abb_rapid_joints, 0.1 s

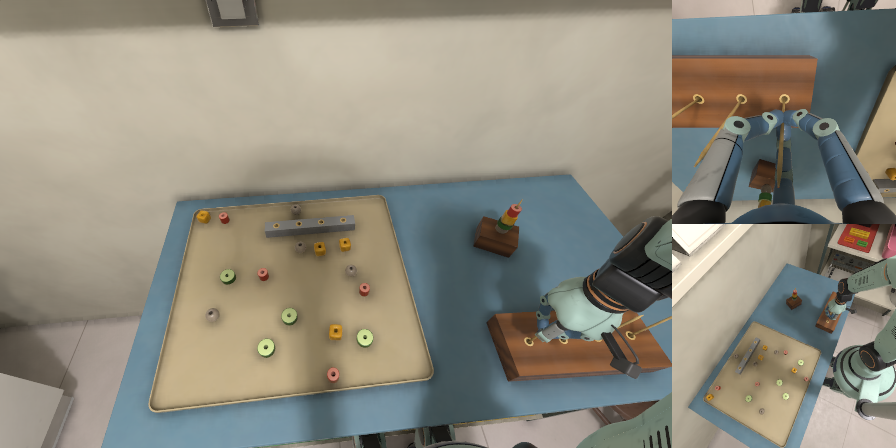R joints 44 1 140 13 33 -111, 194 -202 915, 0 0 -100, 55 84 0, 0, tips 0 -8 146, 5 3 146, -7 4 146. Torso joints 228. Base. Camera 50 202 1469, 61 -7 -79, -11 -99 0
MoveAbsJ [44.1,0.7,139.8,12.5,33.3,-111.0], vmax, fine, tool0;
g_MoveTo 0.0;
Set_thumb [0.0,-8.1,146.0];
Set_index [5.1,2.9,146.3];
Set_middle [-7.5,4.0,146.5];
Set_torso [228.5];
Set_base [0.0,0.0,0.0];

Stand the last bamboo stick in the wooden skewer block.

MoveAbsJ [44.0,1.4,140.1,12.9,32.2,-111.3], vmax, fine, tool0;
g_MoveTo 0.4;
Set_thumb [0.0,-0.3,142.1];
Set_index [-3.0,-0.6,142.0];
Set_middle [1.5,-3.0,140.5];
Set_base [-0.1,-0.2,0.0];
